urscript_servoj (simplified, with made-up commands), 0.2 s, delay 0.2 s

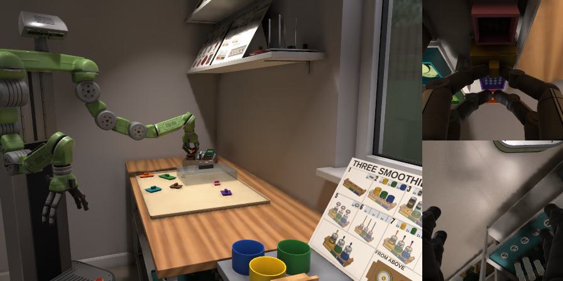R joints 6 -29 57 87 115 153 20, 399 -228 37, 0 0 -100, 0 100 0, 126, tips 18 -74 147, 18 74 147, -18 74 147, -18 -74 147. L joints 53 28 26 50 118 106 109, 349 760 89, -22 51 -83, -94 -34 5, 10, tips 18 14 146, 18 -12 144, -18 -7 144, -18 9 144. Torso joints 646. Base. Camera 1385 -988 480, -45 88 -16, 89 45 -1
right: servoj([0.0987, -0.5128, 0.9980, 1.5182, 2.0143, 2.6754, 0.3451])
right: rq_move(0)
right: set_thumb([0.018, -0.074, 0.147])
right: set_index([0.018, 0.074, 0.147])
right: set_middle([-0.018, 0.074, 0.147])
right: set_ring([-0.018, -0.074, 0.147])
left: servoj([0.9302, 0.4952, 0.4582, 0.8783, 2.0558, 1.8436, 1.9069])
left: rq_move(234)
left: set_thumb([0.018, 0.014, 0.146])
left: set_index([0.018, -0.012, 0.144])
left: set_middle([-0.018, -0.007, 0.144])
left: set_ring([-0.018, 0.009, 0.144])
set_torso([0.646])
set_base([0.000, 0.000, 0.0000])

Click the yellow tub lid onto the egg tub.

right: servoj([0.1008, -0.5139, 0.9983, 1.5194, 2.0153, 2.6752, 0.3435])
left: servoj([0.9115, 0.4208, 0.5597, 0.9457, 2.0040, 1.9628, 1.7969])
left: rq_move(215)
left: set_thumb([0.018, 0.017, 0.146])
left: set_index([0.018, -0.017, 0.145])
left: set_middle([-0.018, -0.012, 0.145])
left: set_ring([-0.018, 0.013, 0.145])
set_base([0.000, 0.000, 0.0001])
